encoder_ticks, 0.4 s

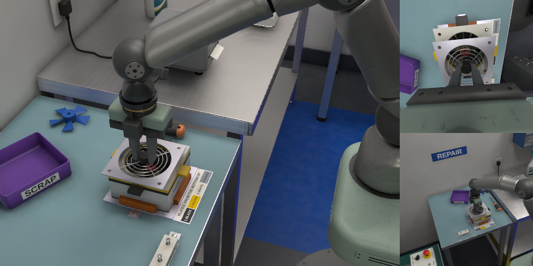R joints -32 27 -6 90 3 63 115, 527 247 915, 0 0 -100, -100 0 0, 23. Torso joints 398. Base. Camera 191 894 1586, 24 -72 -65, -95 -32 0
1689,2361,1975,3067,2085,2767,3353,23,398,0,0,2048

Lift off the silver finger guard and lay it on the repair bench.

1609,2440,1989,2935,2084,2820,3452,0,398,0,0,2048
